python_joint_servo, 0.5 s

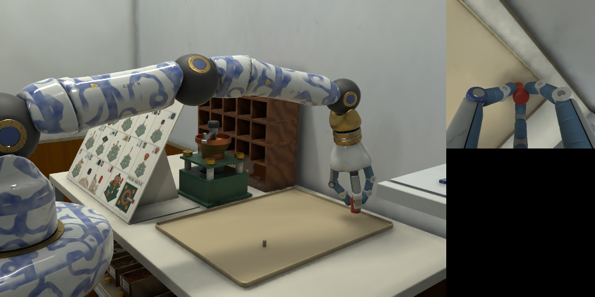R joints -3 75 -45 36 48 65 50, 762 -120 868, 25 -5 -97, 27 -96 11, 17, tips 0 -16 145, 14 8 145, -16 9 145. Torso joints 526. Base. Camera -52 -717 1219, 57 79 -23, 81 -59 1
arm.servo_j([-0.052, 1.308, -0.791, 0.635, 0.833, 1.128, 0.870])
arm.gripper.move(0.017)
arm.move_thumb(0.000, -0.016, 0.145)
arm.move_index(0.014, 0.008, 0.145)
arm.move_middle(-0.016, 0.009, 0.145)
torso.move(0.526)
base.move(0.000, 0.000, 0.000)

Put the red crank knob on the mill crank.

arm.servo_j([-0.049, 1.299, -0.793, 0.622, 0.826, 1.147, 0.878])
arm.gripper.move(0.002)
arm.move_thumb(0.000, 0.006, 0.132)
arm.move_index(-0.013, -0.007, 0.125)
arm.move_middle(0.013, -0.007, 0.125)
